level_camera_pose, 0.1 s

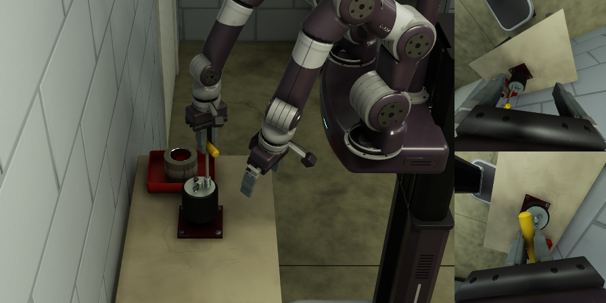R -48 1095 1440, -1 100 -1, -86 -1 -51, 19. L 80 1041 1248, -18 96 22, -61 6 -79, 94. Base. Camera 1367, 0 61 79, 100 0 0
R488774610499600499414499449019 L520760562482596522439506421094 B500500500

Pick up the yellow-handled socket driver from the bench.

R488774610499600499403499477000
